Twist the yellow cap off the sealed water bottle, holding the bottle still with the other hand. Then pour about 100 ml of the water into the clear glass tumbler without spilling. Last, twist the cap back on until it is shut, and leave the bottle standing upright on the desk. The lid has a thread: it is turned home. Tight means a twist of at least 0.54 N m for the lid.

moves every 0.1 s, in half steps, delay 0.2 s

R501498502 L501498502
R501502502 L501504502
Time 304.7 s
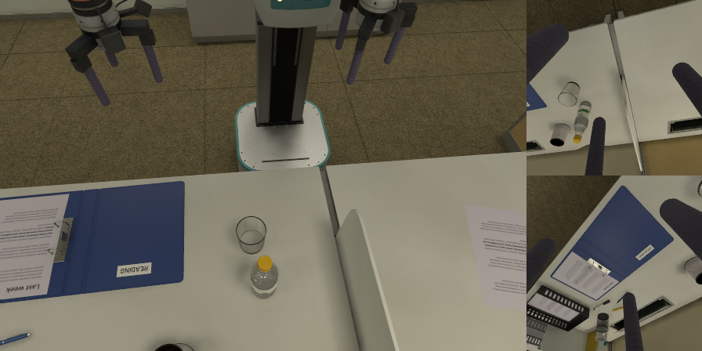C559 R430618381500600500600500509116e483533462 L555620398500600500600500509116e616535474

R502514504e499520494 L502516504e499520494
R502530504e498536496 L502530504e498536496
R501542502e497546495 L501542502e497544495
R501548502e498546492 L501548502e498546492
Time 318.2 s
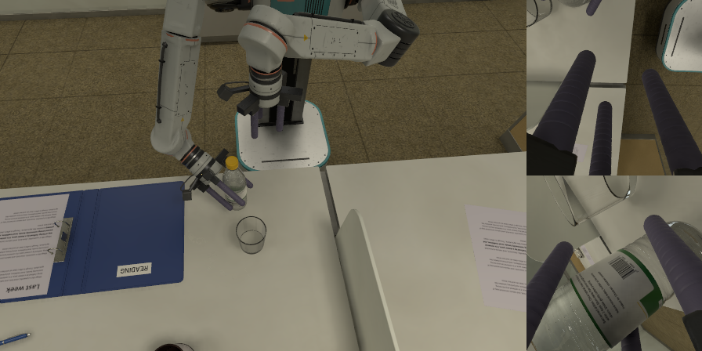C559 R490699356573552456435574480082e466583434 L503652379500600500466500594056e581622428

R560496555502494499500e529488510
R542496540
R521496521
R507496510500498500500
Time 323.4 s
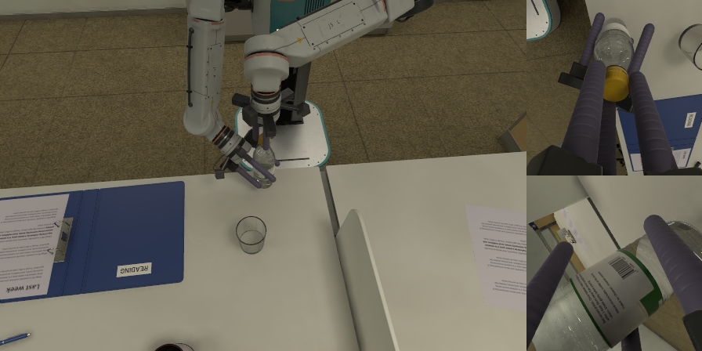C559 R509699372575553460436574478082e475577438 L503666379500600500524500403030e583595437

L503496505500404500500
L503496505502402499500
L502496504502402499500e471480519
L500496504500402500500
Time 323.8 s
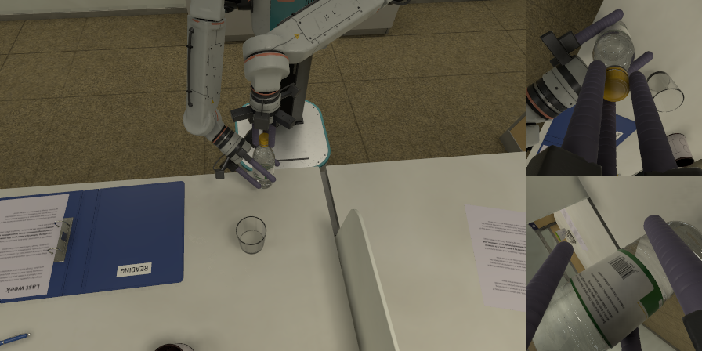C559 R508700372575553459436573477082e476577439 L503666379500600499582499443030e579588441

L503496505500402500500
L503496505501400502500e472486520
L503496505501404502500
L502496504500416500500
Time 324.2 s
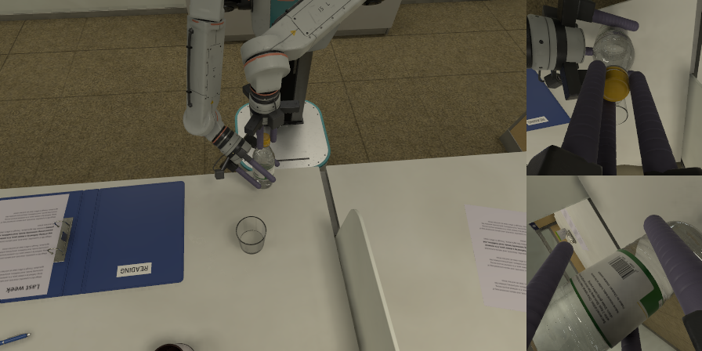C559 R508700372575552459436574477082e475577438 L503665379501600500599499515030e572582447

L502496504500428500500e477494511
L502496504500440500500e492500502
L504490503500468500500e504506494
L504486503500490500500e506510490
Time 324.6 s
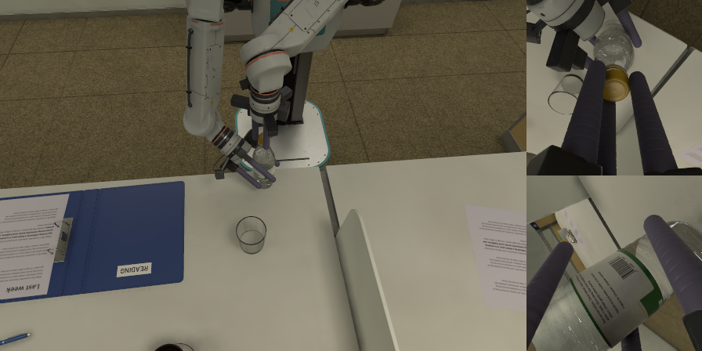C559 R508700372575552459437574477082e475577438 L503665379500600500569500573030e566579451

hold
L502494504
hold
hold
